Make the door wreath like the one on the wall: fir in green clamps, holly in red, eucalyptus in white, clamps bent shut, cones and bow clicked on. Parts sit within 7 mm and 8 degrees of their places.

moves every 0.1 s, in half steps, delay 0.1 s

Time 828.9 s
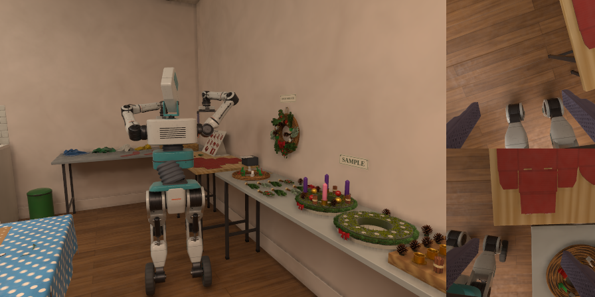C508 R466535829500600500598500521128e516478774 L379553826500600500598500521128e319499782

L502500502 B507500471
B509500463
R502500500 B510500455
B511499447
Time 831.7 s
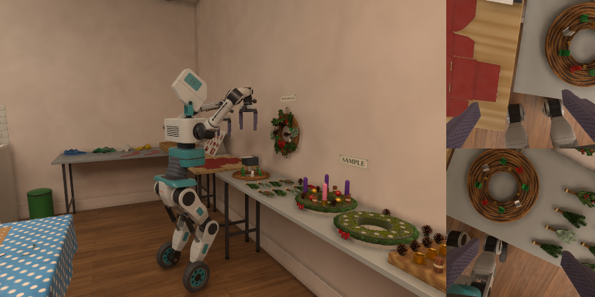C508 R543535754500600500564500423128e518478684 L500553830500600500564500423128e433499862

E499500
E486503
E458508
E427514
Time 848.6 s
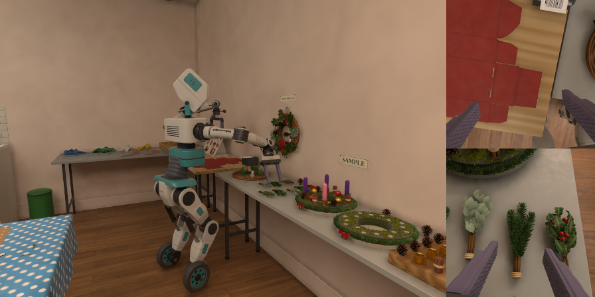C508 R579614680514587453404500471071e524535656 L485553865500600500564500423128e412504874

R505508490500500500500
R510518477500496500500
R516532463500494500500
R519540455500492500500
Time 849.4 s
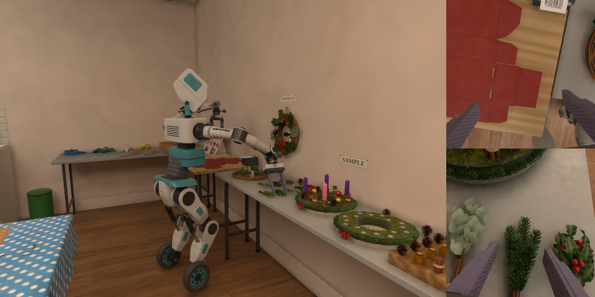C508 R585625667516587453406500467071e522535654 L485553865500600500564500423128e412504874

R505508486
R502502496500500500500
hold
R500500502500500500496
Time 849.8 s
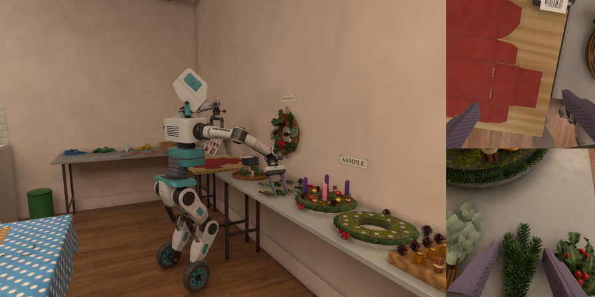C508 R586627664517587453406500466067e522535653 L485553865500600500564500423128e412504874

hold
R500500500500500500496
hold
R500496500
R500480500
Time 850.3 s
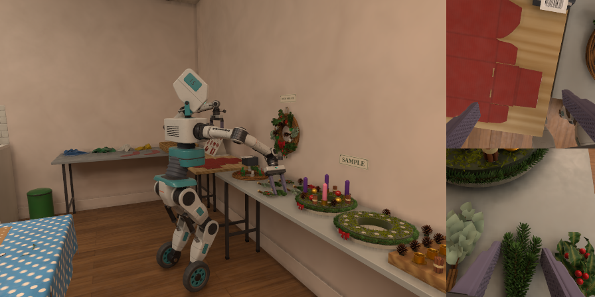C508 R586627664517587453406500466063e522535653 L485553865500600500564500423128e412504874

R500458500500500500496
R500424502e477502484
R499400510500496500500e475504484
R499414546500480500500e490502495
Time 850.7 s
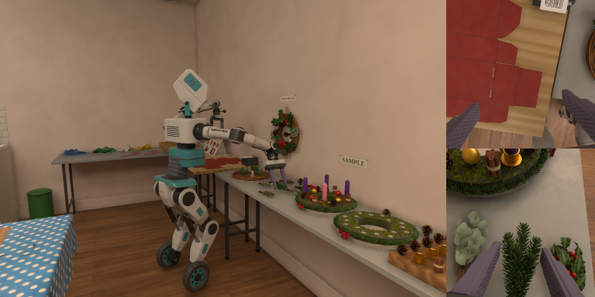C508 R586615665518587454406501466063e519535651 L485553865500600500564500423128e412504874

R502442588498462500500e511498509
R504472616498450500500e525498520
R503492628500446500500
R503500630500444500500
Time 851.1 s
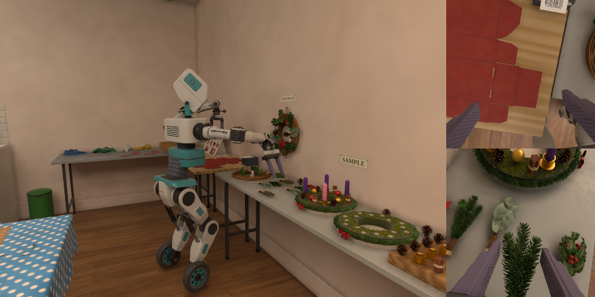C508 R586604684531586460420500439063e519535651 L485553865500600500564500423128e412504874

R501502632500444502500
R499502634500444502500
R499500634502444500500
R499500634502444500500e541494545
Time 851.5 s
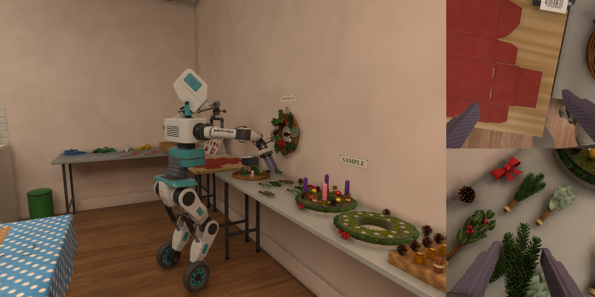C508 R586604714544586476453500412063e528535659 L485553865500600500564500423128e412504874

R499500634502444500500e542492551
R497500635502444500500e540494555
R497500633500444500500e536498558
R497498633500444500500e532496560
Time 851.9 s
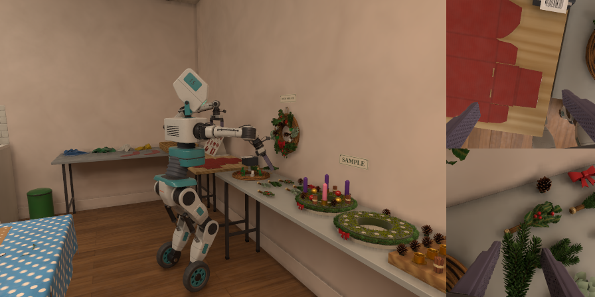C508 R586604743550587496493500400063e537533671 L485553865500600500564500423128e412504874

R495500635502444500500e528494562
R493506631502448500500
R494510619502454500500
R496516586502470500500
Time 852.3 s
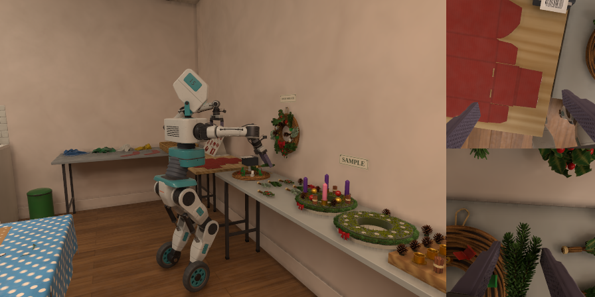C508 R585605772547587516533500406063e544533685 L485553865500600500564500423128e412504874

R497520550502486500500
R499516522
hold
R500500498500500500500
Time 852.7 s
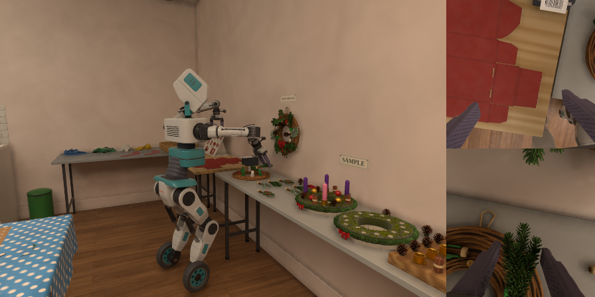C508 R584608782545586522543500410063e547534694 L485553865500600500564500423128e412504874

hold
R502502500
R510514505
R517532509
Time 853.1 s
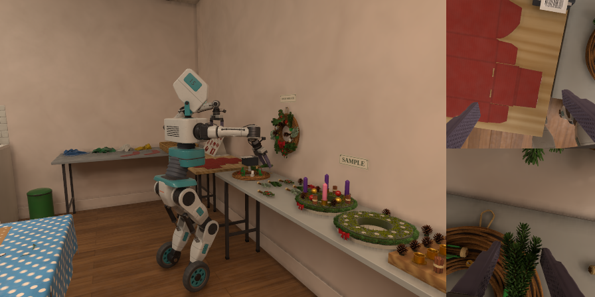C508 R585609782545586522543500410063e547534694 L485553865500600500564500423128e412504874

R519546509
R517550507
R508544505
R502532502500500500510
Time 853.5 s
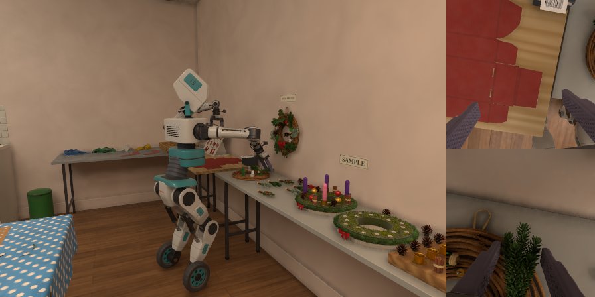C508 R588618784545587521543500409063e548538698 L485553865500600500564500423128e412504874

R500516500500500500505
hold
hold
R498498498
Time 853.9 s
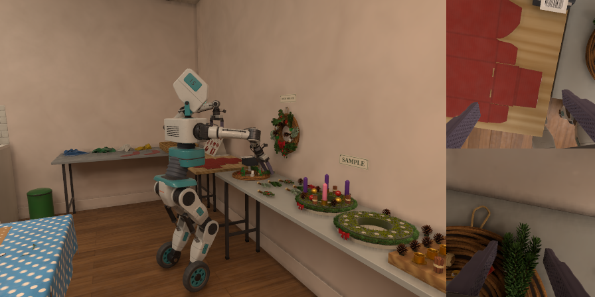C508 R588621784545587522543500410070e548539699 L485553865500600500564500423128e412504874

R492486497
R483468491
R470440476500508500500
R465424458500522500500
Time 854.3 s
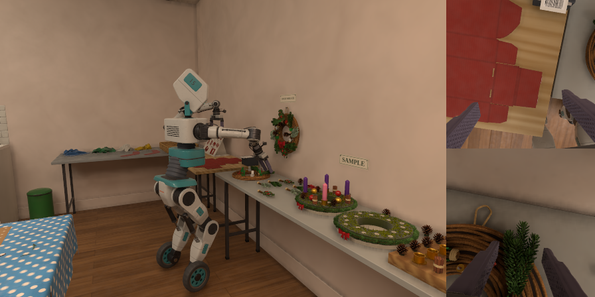C508 R586617782545587521542500409068e548538697 L485553865500600500564500423128e412504874

R480446437500548500500e497478482
R499478420498570500500e502486500
R508494411498582500500
R508498411500584500503
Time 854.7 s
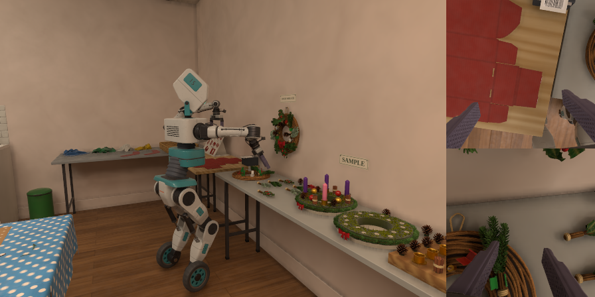C508 R582607768550586502503500400068e547534692 L485553865500600500564500423128e412504874

R508500411500584500500
R506500413500584500500
R502502414498582500500
R502504414498580500500
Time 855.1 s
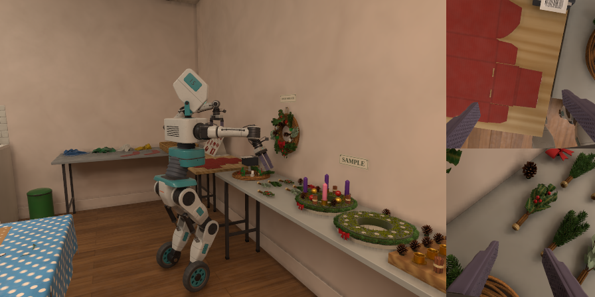C508 R584607751544587476450501414069e547535694 L485553865500600500564500423128e412504874

R502510416500578500500
R498522418500570500500
R498530440500544500500
R498530464500518500500
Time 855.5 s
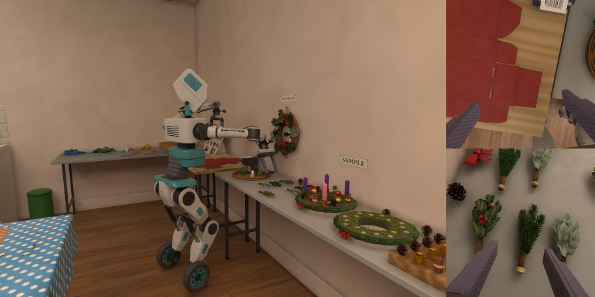C508 R584610731521587455409500459071e546537692 L485553865500600500564500423128e412504874

R499518486
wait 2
R500500500500500500500
R500502498
R505516486
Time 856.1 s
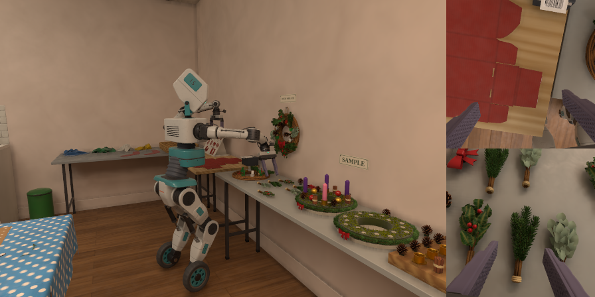C508 R584613728519587454407500463071e546538690 L485553865500600500564500423128e412504874

R512532469500502500497
R519546455e495504484
R523552448500502500500
R519544453
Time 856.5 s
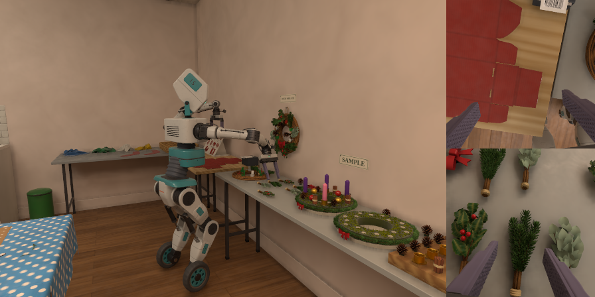C508 R585618723518587454407500464071e545539687 L485553865500600500564500423128e412504874

R511530461500500500496
R507514480
R502504494500500500496
R500500500
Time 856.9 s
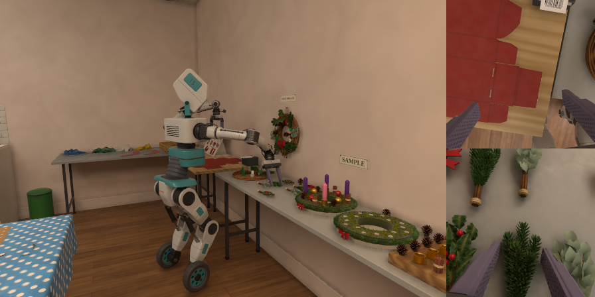C508 R589627714518587453407500465064e543541684 L485553865500600500564500423128e412504874

R500498500500500500496
R500482500
R500460500
R500428500
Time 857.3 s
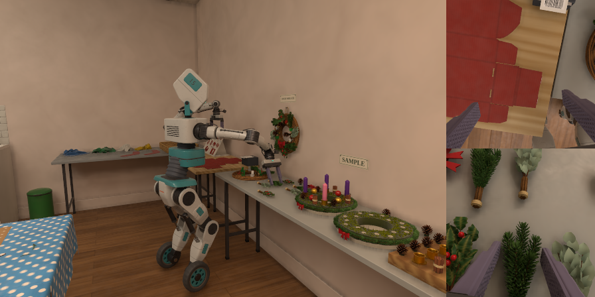C508 R589624714518587453407500464063e543540683 L485553865500600500564500423128e412504874

R494406506
R472414528500498500500
R446438554
R427466573498498500500
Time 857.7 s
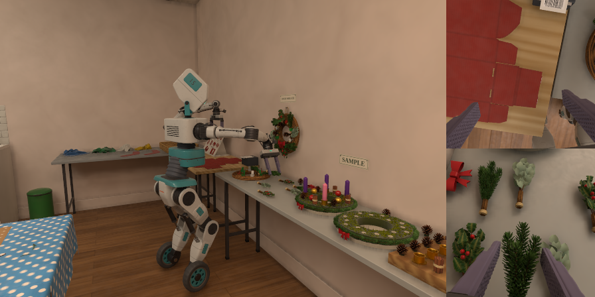C508 R585607717519587454407501463063e542536680 L485553865500600500564500423128e412504874

R417490584498496500500
R414502586500496502500e522494563
R414502588500496502500e521472577 Le500502500
R414500588500496502500e518454589
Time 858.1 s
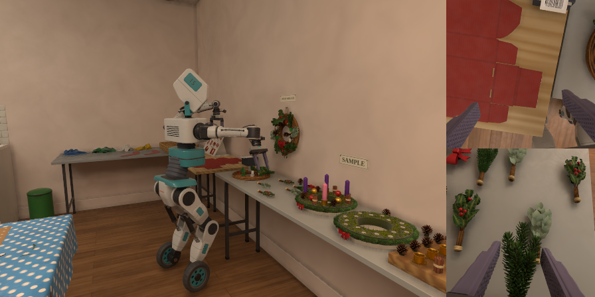C508 R567604736520587454408501461063e546535691 L485553865500600500564500423128e412504874

R416500586500496502500e511446599
R419508584e505464598
R425514575502498500500e498476592
R444520554e495488573
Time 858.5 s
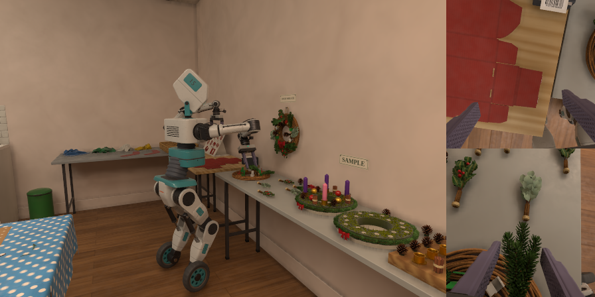C508 R551604752521586454409500458063e549525712 L485553865500600500564500423128e412504874

R466520532
R487516515
hold
hold
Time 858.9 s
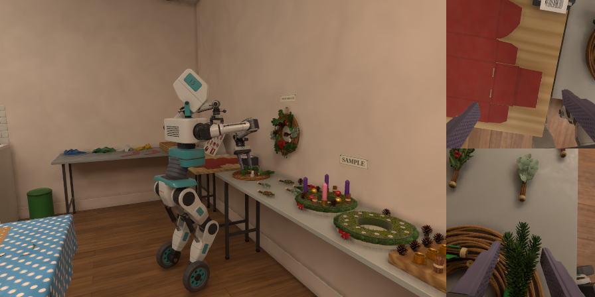C508 R542608760522587455409501458063e548525723 L485553865500600500564500423128e412504874

hold
R505514492
R511532481500502500500
R511546479500504500500
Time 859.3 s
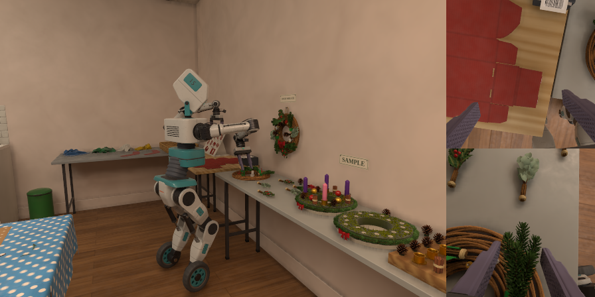C508 R543610759522587455409501458063e548525722 L485553865500600500564500423128e412504874

R507552485
R504544494
R502532498500500500510
R500518500500500500505
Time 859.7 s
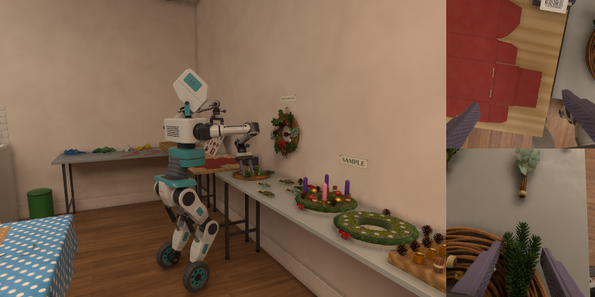C508 R545620756521587454409500459063e549530721 L485553865500600500564500423128e412504874

hold
hold
hold
hold
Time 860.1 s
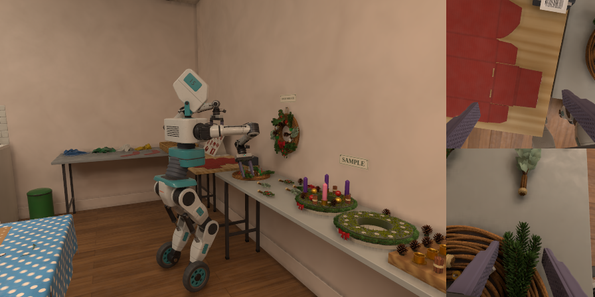C508 R545622757521586454409500459068e549532722 L485553865500600500564500423128e412504874

R500496500
R497482508
R495464516
R499438516
R512424505
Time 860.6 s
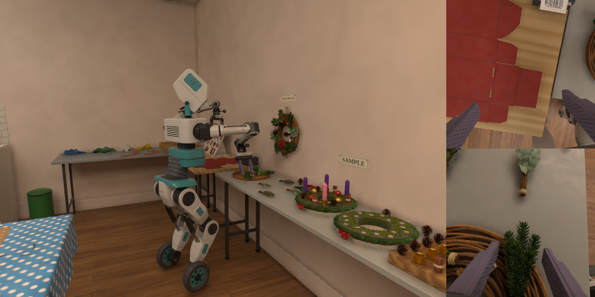C508 R544618758521587454409501460068e549530722 L485553865500600500564500423128e412504874

R542446467502502498500
R571480427502504496500e502482410
R584498406e497492398
R586500406500504496500e491502400
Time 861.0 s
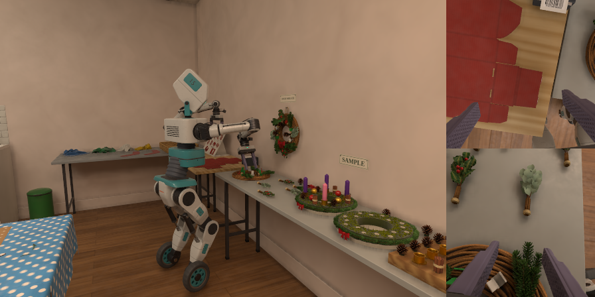C508 R553607751522587455408503461068e549524711 L485553866500600500564500423128e412504874

R588500410502504496500e486506411
R590500412502502496500e483506421
R592500416500502496500e481508433
R595500417500502496500e482508447
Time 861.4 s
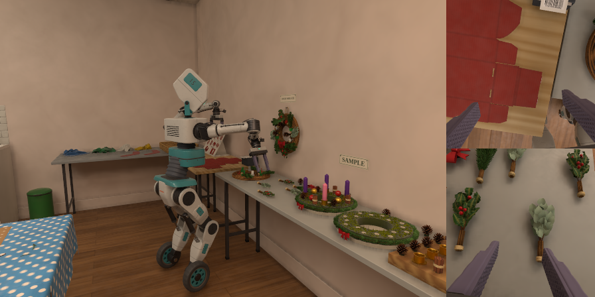C508 R572607732522587456407505463068e546525691 L485553865500600500564500423128e412504874

R599500423502502496500
R601498425502502494503
R601500425502502494500
R601502429502502496500
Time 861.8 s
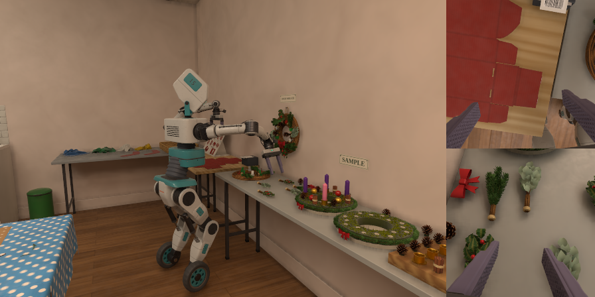C508 R593607714523587456407507465068e542527681 L485553865500600500564500423128e412504874

R600510431502502496500
R590522438500502496500
R565530457500500496500
R537530479
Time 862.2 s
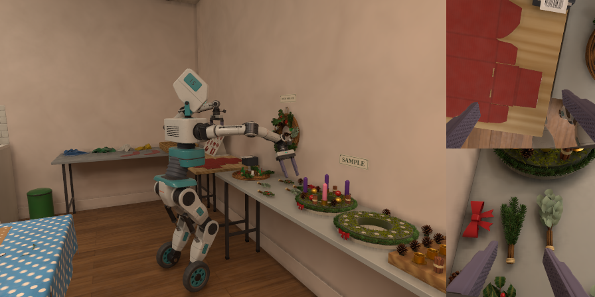C508 R614609698524587456406509467071e543529682 L485553865500600500564500423128e412504874

R516518493
R504506500500500498500e502496506
hold
hold
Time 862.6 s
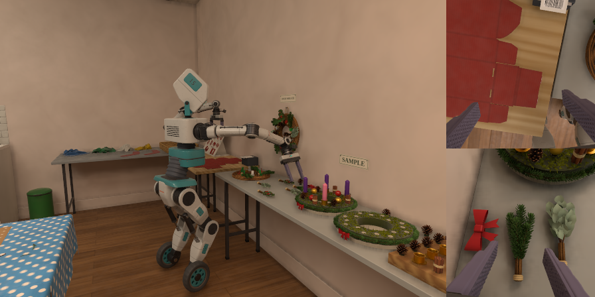C508 R619614695525587456406510467071e544530684 L485553865500600500564500423128e412504874

R506510494500496502500
R513520481498494504500
R520532469496490506500
R523540460494488506500
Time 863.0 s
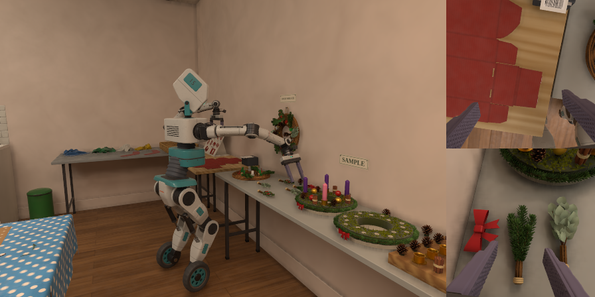C508 R620615693525587457407509465071e544531685 L485553865500600500564500423128e412504874

R523544456495490508500
R521540460497496510500
R518528467
R512518477500500502496
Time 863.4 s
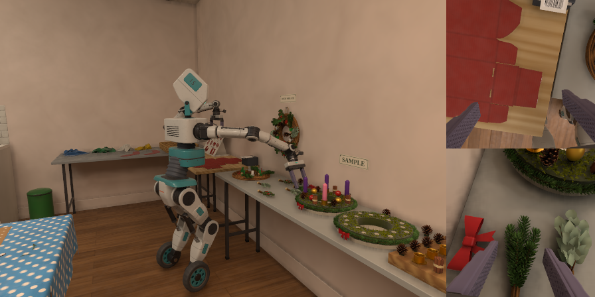C508 R625624684521587455409501459071e546537690 L485553865500600500564500423128e412504874

R505508488
R502502496
hold
R500498500498500500496
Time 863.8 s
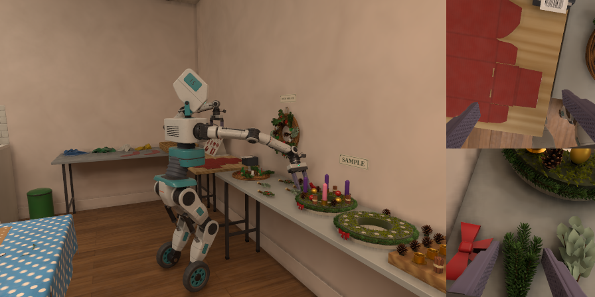C508 R627627681521587455409500459067e546539692 L485553865500600500564500423128e412504874

hold
R500496500500500500496
R500482500
R500458500502500498500
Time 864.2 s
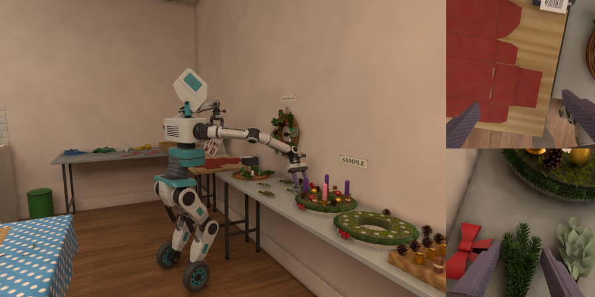C508 R627626681521587454409500459063e546539692 L485553865500600500564500423128e412504874

R498422500502500496500
R490398505502500496500
R462414531502504498500
R430446557500508500500
